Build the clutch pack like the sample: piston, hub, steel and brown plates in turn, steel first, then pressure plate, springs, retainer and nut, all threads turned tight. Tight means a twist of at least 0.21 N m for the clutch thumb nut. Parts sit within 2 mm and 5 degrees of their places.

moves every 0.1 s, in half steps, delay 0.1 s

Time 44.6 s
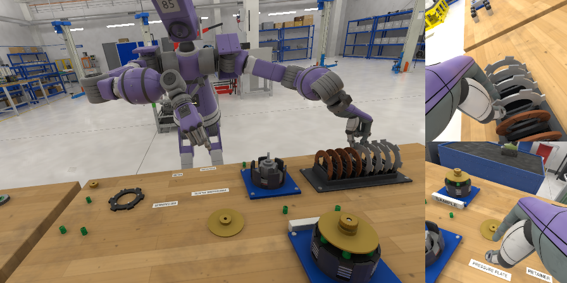C524 R490567394537593502507500400009t515529624i515564626m506544574r490540566e396524437 L611582404501598482401499484001t515464625i516440626m506456575r490460566e585539484

Lt500494500i501507500
Lt500495500i501506500
Li501505499
Lt500494498i500506498m500500499r500500499
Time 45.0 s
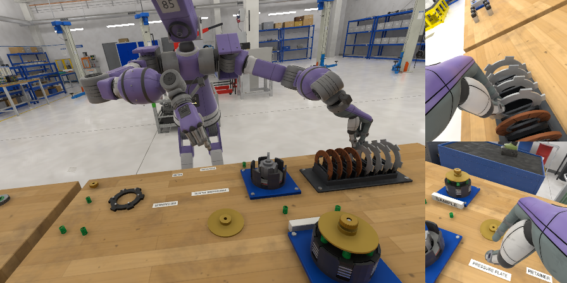C524 R490567394537593502507500400009t515529624i515564626m506544574r490540566e396524437 L611582404501598482401499484000t515460625i516445626m506456575r490460566e585539484

L500502500t501490496i501509496m500500497r500500497
Lt501489496i502510496
Lt501488496i502512496m500500497r500500497
Lm500500497r500500497
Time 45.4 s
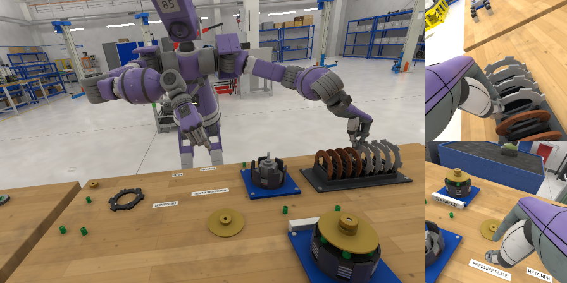C524 R490567394537593502507500400009t515529624i515564626m506544574r490540566e396524437 L611582404501598482401499484000t515459625i516445626m506456572r490460563e585539484

Lm500500497
Lm500500497r500500497
L500496500
L500476500i502511496m500500497r500499497
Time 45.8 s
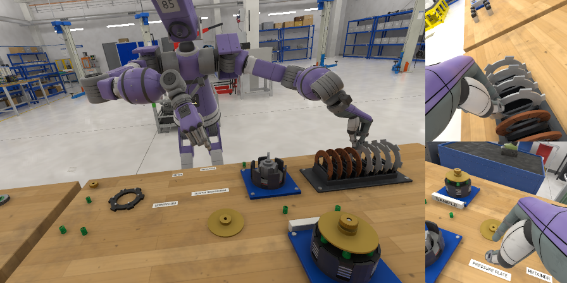C524 R490567394537593502507500400009t515529624i515564626m506544574r490540566e396524437 L611582404501598483401499484000t515459625i516446626m506456568r490460560e585539484

L500450500
L502420500m500500497r500499498
R500500502 L500400500
L496390500498500504500m500499497r500499498e504458485
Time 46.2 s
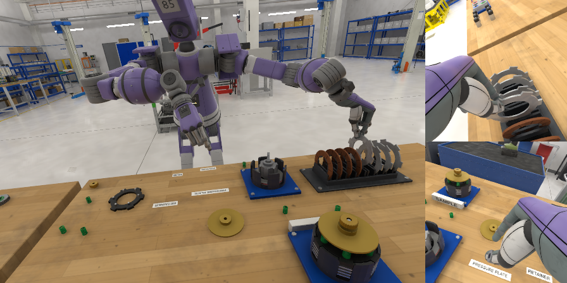C524 R490567394537593502507500400009t515529624i515564626m506544574r490540566e396524437 L611568404501598482401499484000t515459625i516446626m506456565r490458557e586534483

L488398501497498508500e503460486
R500500500 L474434503492494519500
L460472502485492528500
L454498503483490532500
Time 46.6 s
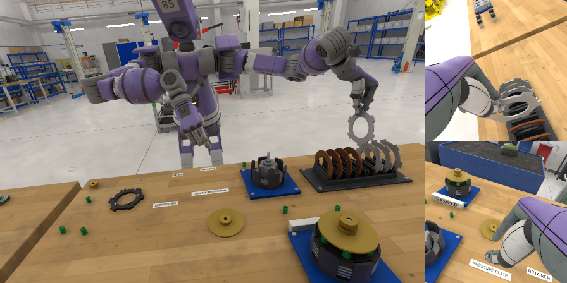C524 R490567394537593503507500400009t515529624i515564626m506544574r490540566e396524437 L606553404490597476403485481000t515459625i516446626m506455563r490458556e586529482

L454506505482490534500
L452510505482490534500
L452510507482490534500
L452510507483490534500
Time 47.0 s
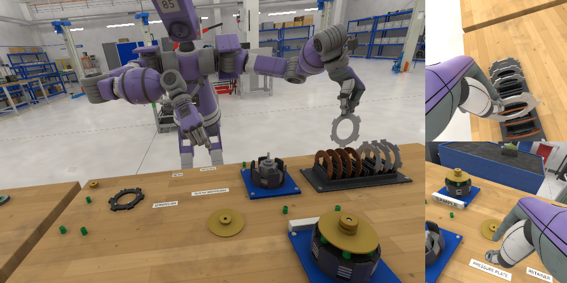C524 R490567394537593503507500400009t515529624i515564626m506544574r490540566e396524437 L595555405470588463411460478000t515459625i516446626m506455563r490458556e588532486

L454510505483490534500
L452510505483490534500
L452512505482492534500e510508539
L452512505482492534500e511506543
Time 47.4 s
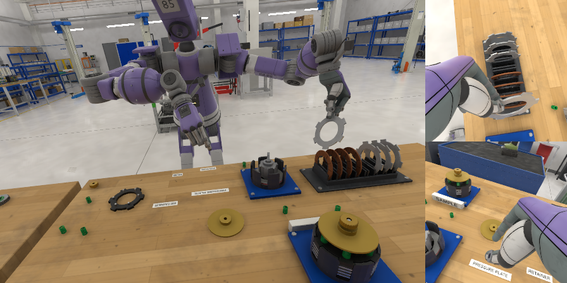C524 R490567394537593503507500400009t515529624i515564626m506544574r490540566e396524437 L584557405453573451425438478000t515459625i516446626m506455563r490458556e590535493

L454514505483490534500e511506543
L452516505483490534500e509510543
L452516505482490534500
L450518505482490534500t503488496r500499500
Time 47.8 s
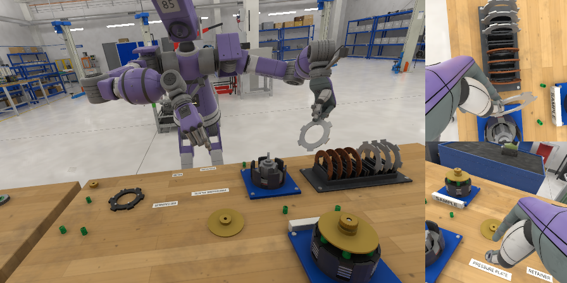C524 R490567394537593502507500400009t515529624i515564626m506544574r490540566e396524437 L574559406442554439443419482000t515459625i516446626m506455563r490458556e592537502

L452520505482490534500
L452520505482492534500
L452520505483492534500
L452522503483490534500
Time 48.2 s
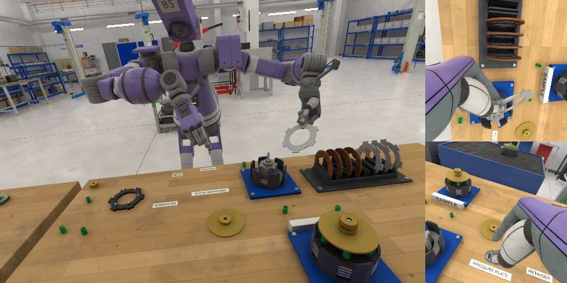C524 R490567394537593503507500400009t515529624i515564626m506544574r490540566e396524437 L564562407436531430466407490000t516459625i516446626m506455563r490457556e592541511

L452522503482490534500
L450524505482490534500
L450524505482490534500
L450524503481490532500
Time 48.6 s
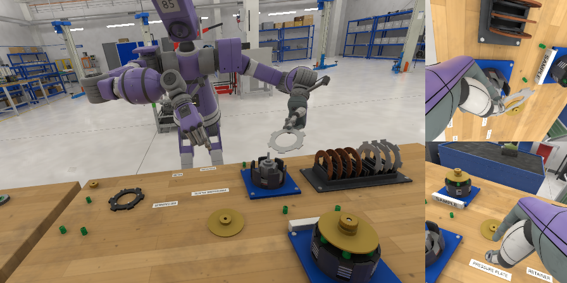C524 R490567394537593503507500400009t515529624i515564626m506544574r490540566e396524437 L554566407437507423489401500000t516459625i516446626m506455563r490457556e587553518

L450524501481490532500
L452530503483490532500
L460538502487492526500
L472548503490496517500
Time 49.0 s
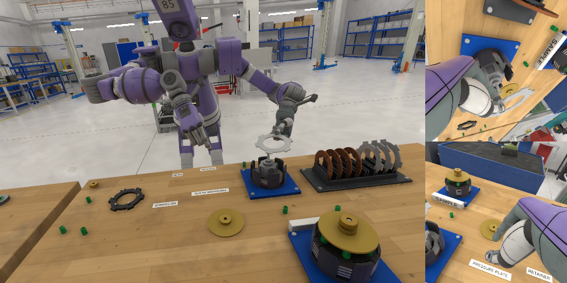C524 R490567394537593503507500400009t515529624i515564626m506544574r490540566e396524437 L545571408443485419510401511000t516459625i516446626m506455563r490457556e577566523

L484556502495498509500
L494556501498500504500
L498548500
L500530500
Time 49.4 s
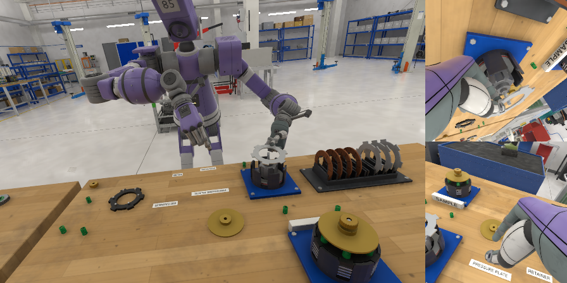C524 R490567394537593502507500400009t515529624i515564626m506544574r490540566e396524437 L543582408444481419515402513000t516459625i516446626m506455563r490457556e571572525

hold
hold
hold
L500504502497500494500
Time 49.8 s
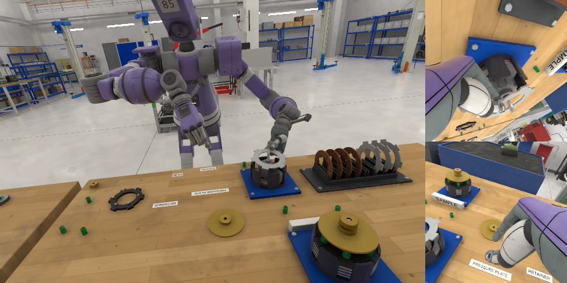C524 R490567394537593502507500400009t515529624i515564626m506544574r490540566e396524437 L543583408444481419515402513000t516459625i516446626m506455563r490457556e571572525

L500510504495502487500t500488496
L500514504494504485500
L500514504497504488500
L500518502499502494500
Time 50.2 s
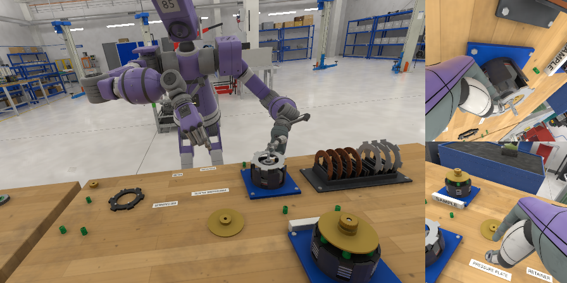C524 R490567394537593502507500400009t515529624i515564626m506544574r490540566e396524437 L543586409441483421506401516000t516459625i516446626m506455563r490457556e571572526

L500520502
L500518500
L502518500
L500518500
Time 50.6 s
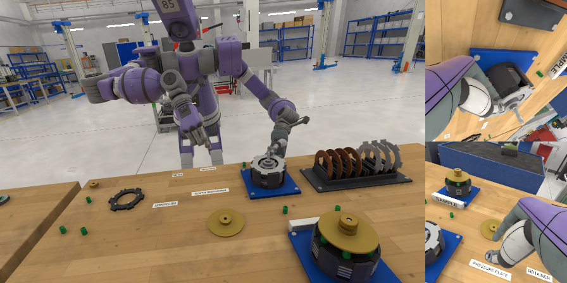C524 R490567394537593502507500400009t515529624i515564626m506544574r490540566e396524437 L543590409441484421505401516000t516459625i516446626m506455563r490457556e570573526

L500520500
L500524500
L500524500t500491497i501508497
L500512500t500497499i500503499
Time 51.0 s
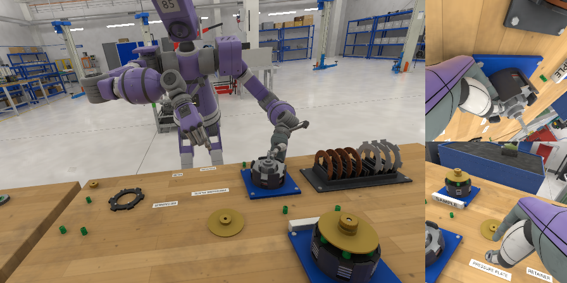C524 R490567394537593502507500400009t515529624i515564626m506544574r490540566e396524437 L543595409441484421505401516000t516460625i516446626m506455563r490457556e568575526

L500500500t500501500i500499500
L500494500t500501500i500499500
Lt500501500i500499500
Lt500502500i500498500
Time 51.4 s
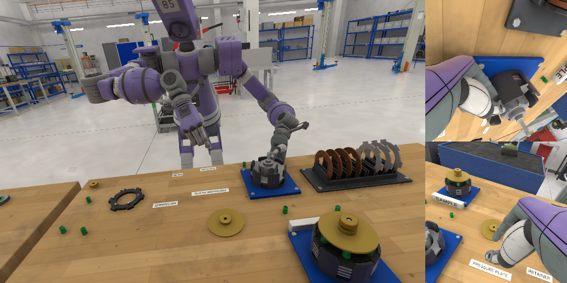C524 R490567394537593502507500400009t515529624i515564626m506544574r490540566e396524437 L543594409441484421505401516000t516462625i516443626m506455563r490457556e568574526

Lt500506499i500496499m500500502r500501502
Li500494499m500499504r500501505
Li499495499m500500505r500501505
Li499496499m500502507r500501505
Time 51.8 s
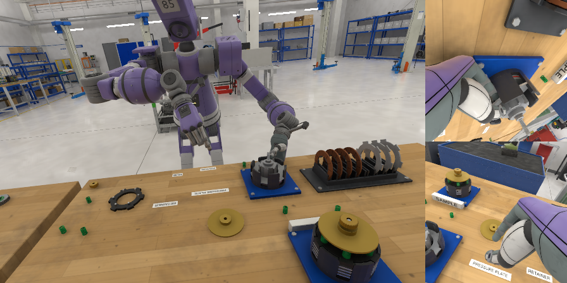C524 R490567394537593502507500400009t515529624i515564626m506544574r490540566e396524437 L543594409441484421505401516005t516467624i516439625m506455566r490458560e568574526

L502500502m500502506r500501505
L505500512m500500502r500501504
L510500521i499498501m500500502r500501503
L513496529m500500502
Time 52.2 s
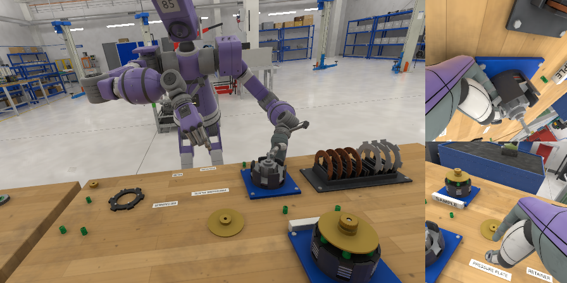C524 R490567394537593503507500400009t515529624i515564626m506544574r490540566e396524437 L544594411441484421505401516007t516467624i515435625m506456571r490459565e569574528

L513492531i500502500
L513476527t499500500i500503500m500500502
L512460523500500498500i500504500
L518448514505504489500
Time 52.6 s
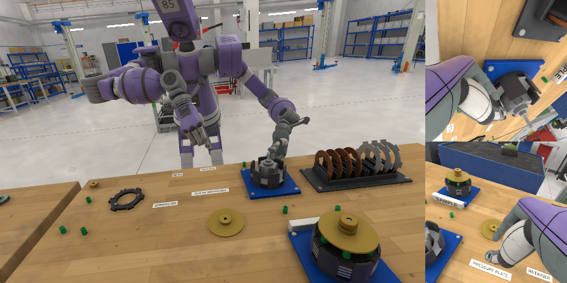C524 R490567394537593503507500400009t515529624i515564626m506544574r490540566e396524437 L547590417441485421505401516006t515468624i515437626m507457574r490460566e571570534

L525444505512508479500i500502500
L529452493519510472500
L529466487521510470500
L526476483521512470500
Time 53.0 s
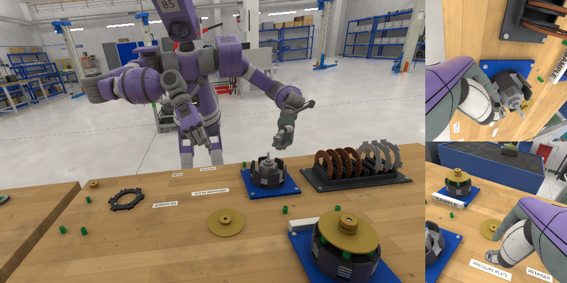C524 R490567394537593502507500400009t515529624i515564626m506544574r490540566e396524437 L552581417435504424488401505005t515468624i515439626m506457574r490460566e582558529

L526480483521512470500
L526482483521512470500
L526484483521512468500
L526482481521512468500
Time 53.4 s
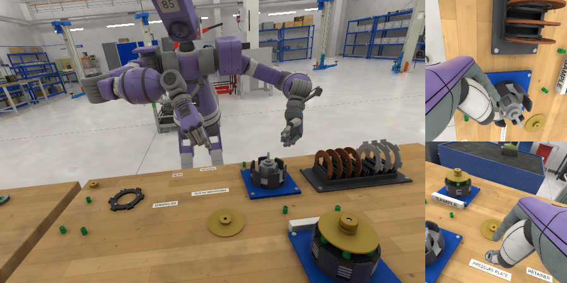C524 R490567394537593502507500400009t515529624i515564626m506544574r490540566e396524437 L557578413432529432466406493005t515468624i515439626m506457574r490460566e590546519

L526482481521510468500
L524482481521510468500
L522484482521512470500
L522484480521512470500
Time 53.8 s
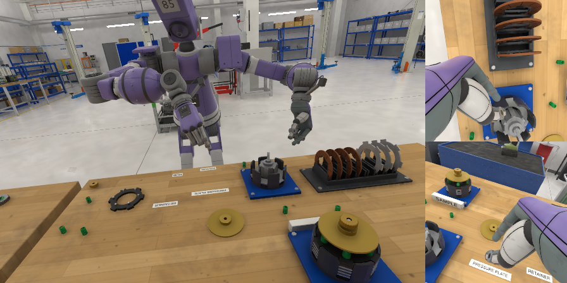C524 R490567394537593502507500400009t515529624i515564626m506544574r490540566e396524437 L562576410437554444445418484005t515468624i515439626m506457574r490460566e591541506

L524482479523512467500
L522482480521510468500
L522482480521510468500
L520484480521512468500
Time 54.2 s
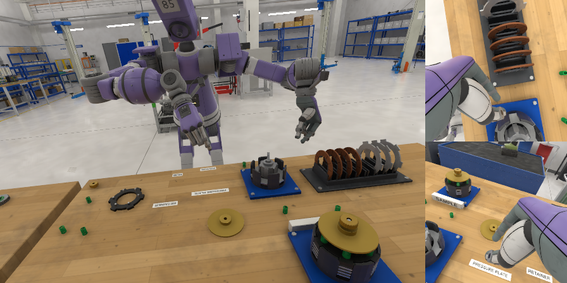C524 R490567394537593502507500400009t515529624i515564626m506544574r490540566e396524437 L568573407448574458427436478005t515468624i515439626m506457574r490460566e587542492

L522484480521512468500
L520484480521510468500e482476444
L520486480521510468500e487464449
L520484480521512468500e489456451
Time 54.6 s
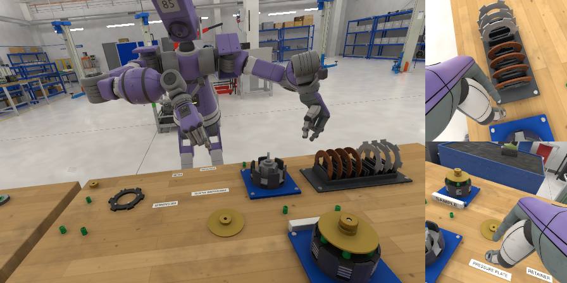C524 R490567394537593502507500400009t515529624i515564626m506544574r490540566e396523437 L573570403464589473412458476005t515468624i515439626m506457574r490460566e583537480

L522488482521512468500e487458453
L522488482521510468500e483458458
L520494482521510470500e479468458
L520504480521512470500e476482460
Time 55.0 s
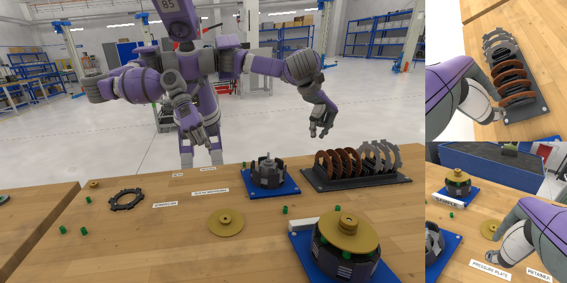C524 R490567394537593502507500400009t515529624i515564626m506544574r490540566e396523437 L578568400484598489404482479005t515468624i515439626m506457574r490460566e580529471

L518518482519512470500
L513528487512508479500
L508540495507504489500
L504532500
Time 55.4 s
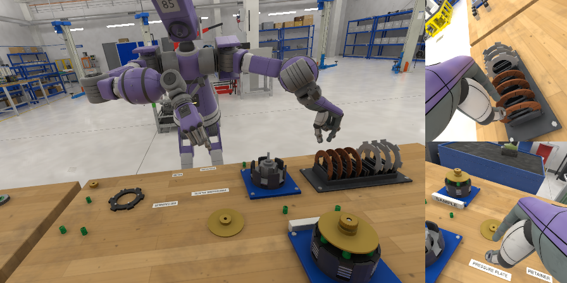C524 R490567394537593502507500400009t515529624i515564626m506544574r490540566e396524437 L581574397499600500401499484005t515468624i515439626m506457574r490460566e576530466

L500514500500500498500
hold
hold
L500514498
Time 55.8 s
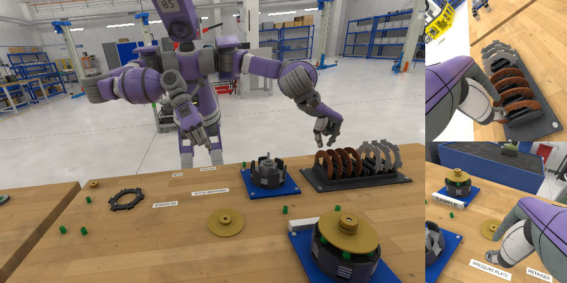C524 R490567394537593502507500400009t515529624i515564626m506544574r490540566e396524437 L581576397500600500401500484005t515468624i515439626m506457574r490460566e576531466

L500528498
L500536498
L500532500
L500522500
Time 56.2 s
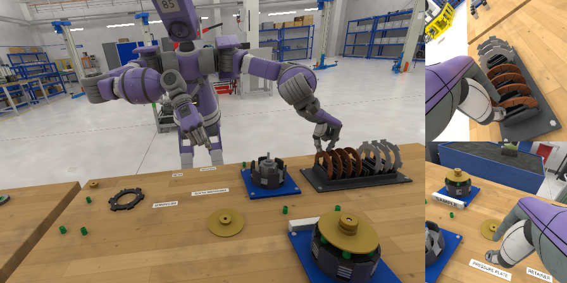C524 R490567394537593502507500400009t515529624i515564626m506544574r490540566e396524437 L581582397500600500401500484005t515468624i515439626m506457574r490460566e575534466

hold
hold
Lt500498500i500503500
Lt500496500i500505500
Lt500496500i500506500
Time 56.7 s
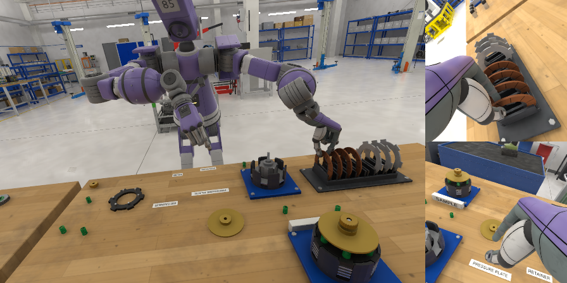C524 R490567394537593502507500400009t515529624i515564626m506544574r490540566e396524437 L581583397500600500401500484003t515467624i516441626m506457574r490460566e575534466

Lt500496500i501506500
Lt500496500i501506500
Lt500496500
Lt500498499
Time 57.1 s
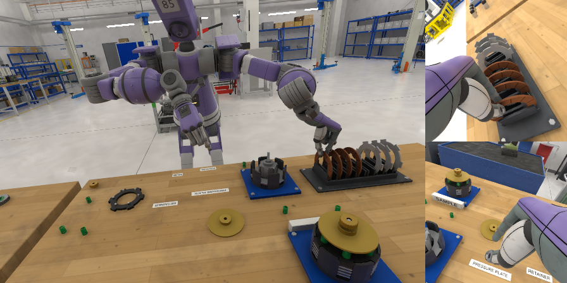C524 R490567394537593502507500400009t515529624i515564626m506544574r490540566e396524437 L581583397500600500401500484000t515463625i516446626m506457574r490460566e575534466

Lt501494497i501507497m500500498r500500499
Lt501489496i501511496m500500497r500500497
Li501510496m500500497
Li501508497m500500497r500500497
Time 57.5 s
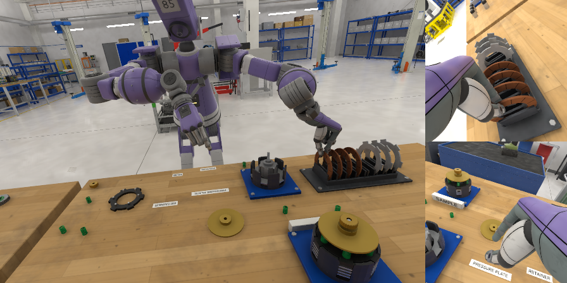C524 R490567394537593502507500400009t515529624i515564626m506544574r490540566e396524437 L582583397500600500401500484000t515463624i517449625m506456572r490460563e575534466

Lt501490497m500500497r500500497
Lm500500497
Lm500500497r500500497
hold
L498496500m500500497r500499497
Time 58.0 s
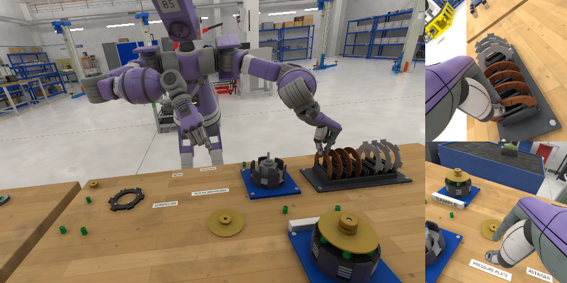C524 R490567394537593502507500400009t515529624i515564626m506544574r490540566e396524437 L582583397500600500401500484000t515463624i517449625m507456568r490459559e575534466

L498476500
L496448498m500500497r500499498
L496416498t501489496i501507497m500499498r500499499
L496400500t501490498i501506498m500499498r500499499e508446495
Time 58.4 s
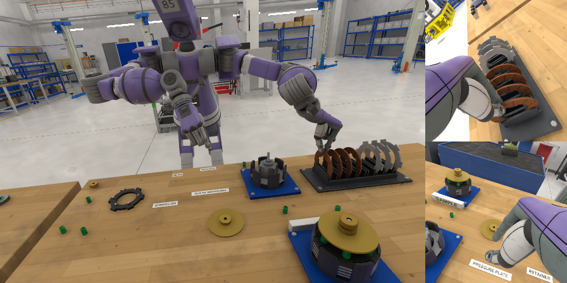C524 R490567394537593502507500400009t515529624i515564626m506544574r490540566e396524437 L581576397500600500401500484000t515461624i517453624m507456564r490458557e575531466

L498394502498498504500t501488497i501507497m500499499r500499499e512422499
L494404503495496509500t502488497e512416503
L487434507488492517500i501507497m500500501r500500501e518440516
L477470510483488526500t503489497i502510497r500500501e521476524
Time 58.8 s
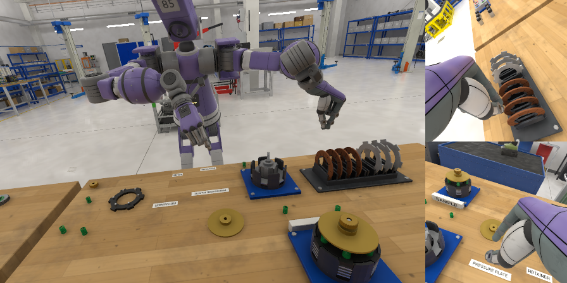C524 R490567394537593502507500400009t515529624i515564626m506544574r490540566e396524437 L580556397496600497402495483000t514460624i517450625m507455563r490457556e578516467

L475494511481486530500t502489497m500500499
L475502511479486532500t502493498i501507498r500499499
L475508511479486532500t501499499i499499500m500500502r500501501
L473508511479486532500t501499500i499498501m500501506r500502504
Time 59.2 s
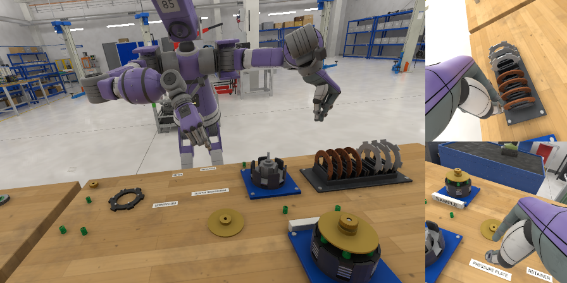C524 R490567394537593503507500400009t515529624i515564626m506544574r490540566e396524437 L574555399476595482407472476000t514460625i517451625m507455563r490457556e583518473

L473510511479486532500t501497499i500499500m500501508r500502506
L475512511481486530500t501493498i501503499r500501505
L475512511481488530500m500500501r500500502
L473512511479488530500
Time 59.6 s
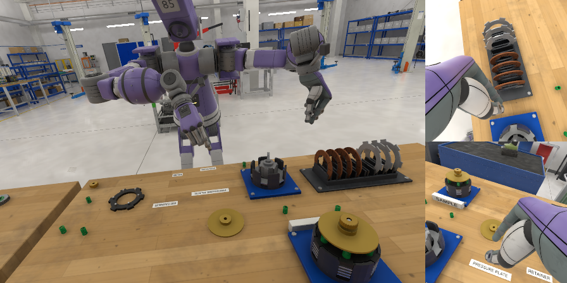C524 R490567394537593502507500400009t515529624i515564626m506544574r490540566e396524437 L568556401459584466419449472000t514459624i517448626m507456571r490459562e587521481

L475514513479486530500m500500498r500500499
L475516513481486532500
L475516511481486532500r500500499
L473516511479486530500t501496499
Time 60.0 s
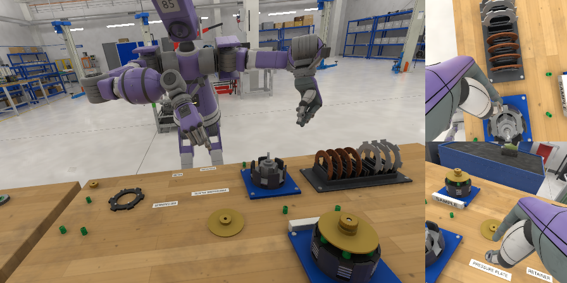C524 R490567394537593503507500400009t515529624i515564626m506544574r490540566e396524437 L562559403446568450435429474000t514459624i517448626m507456569r490459562e592522492

L473518511479486530500
L475518511479488530500r500500499
L475520511479488532500
L475520511479488530500
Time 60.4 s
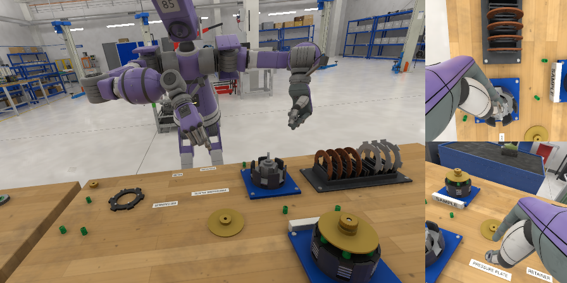C524 R490567394537593503507500400009t515529624i515564626m506544574r490540566e396524437 L556561404439547436454413480000t514459624i517448626m507456569r490459561e595522502

L473522509481486530500
L473522509479486530500t501496498
L473522509479486530500
L475522509479486530500i501504499
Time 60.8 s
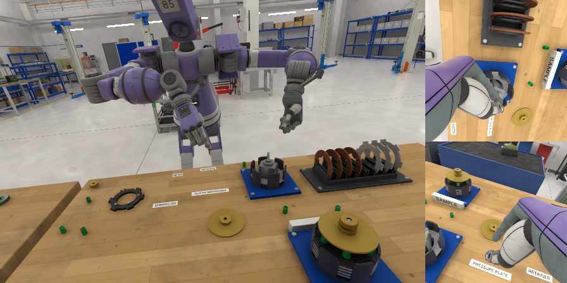C524 R490567394537593503507500400009t515529624i515564626m506544574r490540566e396524437 L551565406438524425476403490000t514459624i517448626m507456569r490459560e596520510

L473524509479488530500i501503499
L473526509479488530500
L473530507481488528500t501496499
L477538507483488526500t501496499
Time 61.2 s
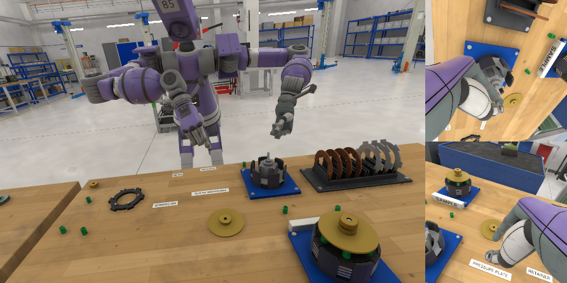C524 R490567394537593502507500400009t515529624i515564626m506544574r490540566e396524437 L545569407443499418498400502000t514460624i518450625m507456569r490459560e596521513

L482548504488492519500t501497499i500500499r500500501
L490554503493496511500m500500501
L496554502496498504500i500499500r500500502
L498548502i500499500
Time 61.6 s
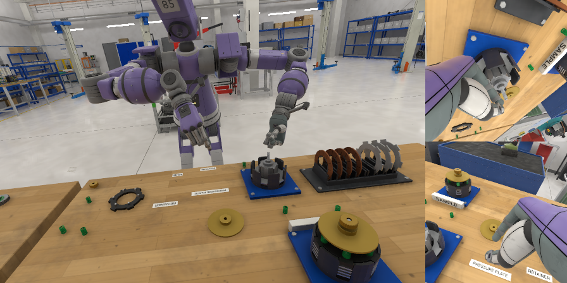C524 R490567394537593502507500400009t515529624i515564626m506544574r490540566e396524437 L542578408448487416510401510000t514462624i518451625m507456569r490459561e595526511

L500530500
L500512498
hold
hold
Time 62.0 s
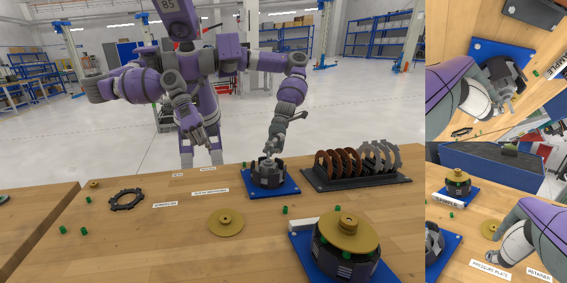C524 R490567394537593502507500400009t515529624i515564626m506544574r490540566e396524437 L542584408448486416510401510000t514462624i518451625m507456570r490459562e595528510

hold
Lr500500499
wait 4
Lt501497498
hold
Lt500496499
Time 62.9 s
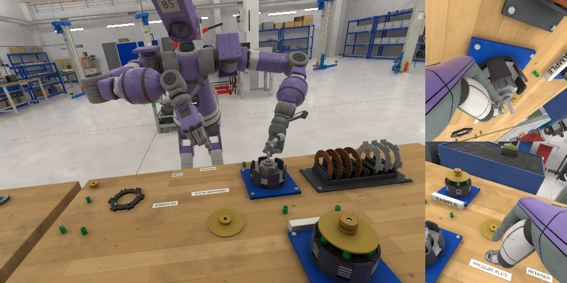C524 R490567394537593502507500400009t515529624i515564626m506544574r490540566e396524437 L542584408448486416510401510000t514462623i518451625m507456570r490459561e595528510

L503494506
L510478517502500498500t501500499i500494501m500500501r500500501
L519464524505504491500t501506500i499487502m500500503r500501503
L528458521510508483500t500509500i498482502m500500504r500501504
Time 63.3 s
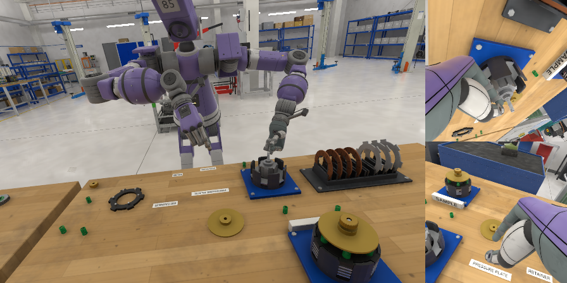C524 R490567394537593503507500400009t515529624i515564626m506544574r490540566e396524437 L544580411447489416507401508000t514463623i518449626m507456571r490459563e596524513

L533464511518514476500t500507500i498486501m500500504
L532474501521514472500t500503500i498495498r500500502
L531480493521514470500i499500499
L531484489521514468500t501499500
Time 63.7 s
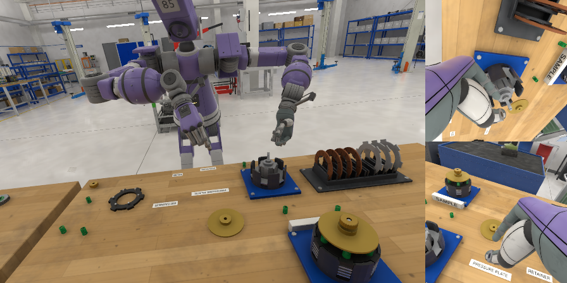C524 R490567394537593502507500400009t515529624i515564626m506544574r490540566e396524437 L551575412440511421488401496008t514470624i516437626m507456575r490460566e596518515

L529486487521514470500t501499501i500501500
L529488485521514470500
L527488485521514470500t500499501
L527488485521514468500t500499500e495512456
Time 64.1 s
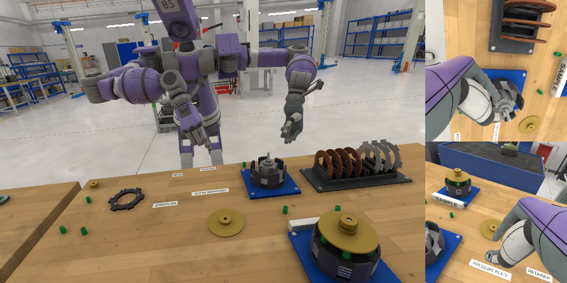C524 R490567394537593502507500400009t515529624i515564626m506544574r490540566e396524437 L556573409437535431466407484007t515469624i516438626m507456575r490460566e596521510

L525490485521514468500e495506456
L524488483521514470500t500499500e493510450
L525490485521514470500
L525490485521514470500
